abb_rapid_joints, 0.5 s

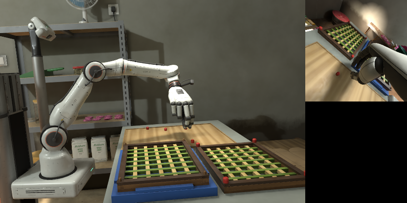R joints -24 30 70 -71 106 69, 685 127 877, 0 -2 -100, 27 -96 2, 21, tips 22 46 176, 34 88 178, 9 88 178, -14 57 93, -30 56 84. Torso joints 291. Base. Camera 593 -1077 1171, -6 99 -14, 100 5 -6
MoveAbsJ [-24.2,29.7,70.4,-71.2,105.5,69.4], vmax, fine, tool0;
g_MoveTo 20.6;
Set_thumb [21.5,45.8,176.1];
Set_index [33.5,87.7,178.1];
Set_middle [9.0,87.6,177.6];
Set_ring [-14.0,57.2,92.9];
Set_little [-30.0,55.6,83.7];
Set_torso [291.0];
Set_base [0.0,0.0,0.0];

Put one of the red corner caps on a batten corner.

MoveAbsJ [-24.9,34.8,65.1,-70.1,103.7,68.9], vmax, fine, tool0;
g_MoveTo 24.1;
Set_thumb [21.5,43.7,176.6];
Set_index [33.5,89.0,178.1];
Set_middle [9.0,88.9,178.2];
Set_ring [-14.1,57.1,94.1];
Set_little [-29.6,55.6,85.1];
